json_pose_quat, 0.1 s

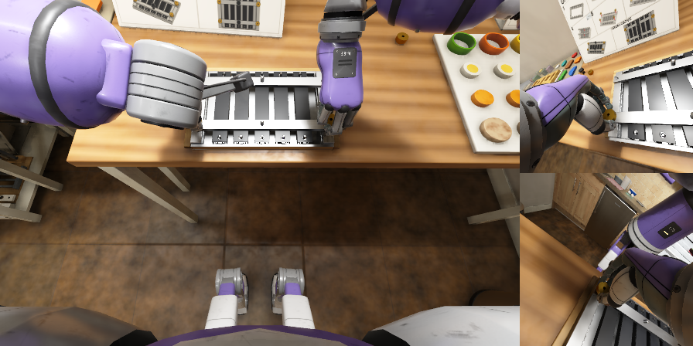R 391 -137 53, 0 0 -100, -100 -6 0, 21, tips 15 26 124, 24 62 126, 6 63 125, -10 41 66. L 393 127 53, 0 0 -100, -88 -48 0, 21, tips 15 -26 124, 24 -63 125, 6 -63 125, -10 -40 65. Base. Head 0 69. Camera 132 0 434, 36 0 -93, 0 -100 0
{"right": {"position": [0.391, -0.137, 0.053], "rotation": [0.001, 0.729, -0.684, -0.002], "gripper": 0.021, "thumb": [0.015, 0.026, 0.124], "index": [0.024, 0.062, 0.126], "middle": [0.006, 0.063, 0.125], "ring": [-0.010, 0.041, 0.066]}, "left": {"position": [0.393, 0.127, 0.053], "rotation": [0.000, -0.861, 0.509, -0.002], "gripper": 0.021, "thumb": [0.015, -0.026, 0.124], "index": [0.024, -0.063, 0.125], "middle": [0.006, -0.063, 0.125], "ring": [-0.010, -0.040, 0.065]}, "base": [0.000, 0.000, 0.000], "head": [-0.001, 1.200]}

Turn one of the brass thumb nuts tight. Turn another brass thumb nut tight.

{"right": {"position": [0.392, -0.137, 0.053], "rotation": [0.001, 0.727, -0.686, -0.001], "gripper": 0.005, "thumb": [0.016, 0.043, 0.120], "index": [0.023, 0.056, 0.123], "middle": [0.006, 0.054, 0.122], "ring": [-0.010, 0.041, 0.063]}, "left": {"rotation": [0.000, -0.860, 0.510, -0.002], "gripper": 0.005, "thumb": [0.016, -0.042, 0.121], "index": [0.023, -0.055, 0.124], "middle": [0.006, -0.056, 0.123], "ring": [-0.010, -0.040, 0.063]}}
